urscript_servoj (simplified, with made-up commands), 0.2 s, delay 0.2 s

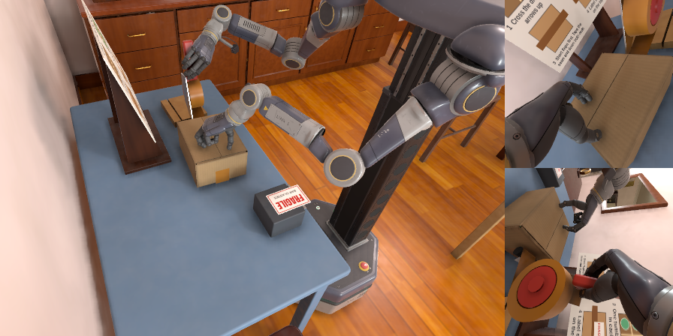R joints 89 44 -54 83 95 -80 -116, 481 -440 240, 73 -2 -68, 22 95 21, 14, tips 12 22 127, 20 54 124, 5 49 121, -10 36 110, -22 38 100. L joints -17 47 -53 67 16 -67 35, 485 -191 128, 0 0 -100, -83 56 0, 63, tips 14 -6 124, 23 -83 125, 6 -85 124, -10 -41 61, -21 -40 55. Torso joints 627. Base. Camera 772 525 825, -36 -60 -72, -89 45 7
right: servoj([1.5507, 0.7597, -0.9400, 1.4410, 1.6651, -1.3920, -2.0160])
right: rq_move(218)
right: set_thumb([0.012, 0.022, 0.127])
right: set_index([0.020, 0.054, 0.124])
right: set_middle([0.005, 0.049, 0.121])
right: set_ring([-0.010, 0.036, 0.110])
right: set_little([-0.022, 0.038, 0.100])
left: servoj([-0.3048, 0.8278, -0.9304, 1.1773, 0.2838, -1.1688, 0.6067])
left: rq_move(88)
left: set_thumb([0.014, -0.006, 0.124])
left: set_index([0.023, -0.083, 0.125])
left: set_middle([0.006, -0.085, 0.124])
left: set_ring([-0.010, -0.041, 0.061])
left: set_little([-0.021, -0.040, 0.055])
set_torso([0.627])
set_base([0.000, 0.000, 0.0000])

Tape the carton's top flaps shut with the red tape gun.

right: servoj([1.5497, 0.8022, -0.9322, 1.5320, 1.6641, -1.3677, -1.8672])
right: rq_move(254)
right: set_thumb([0.012, 0.049, 0.122])
right: set_index([0.020, 0.042, 0.119])
right: set_middle([0.005, 0.044, 0.117])
right: set_ring([-0.008, 0.029, 0.104])
right: set_little([-0.018, 0.034, 0.097])
left: servoj([-0.3041, 0.8158, -0.9369, 1.1674, 0.2734, -1.1539, 0.6121])
left: rq_move(76)
left: set_thumb([0.015, -0.005, 0.124])
left: set_index([0.023, -0.087, 0.126])
left: set_middle([0.006, -0.087, 0.125])
left: set_ring([-0.010, -0.040, 0.063])
left: set_little([-0.021, -0.039, 0.058])
set_base([0.000, 0.000, 0.0004])
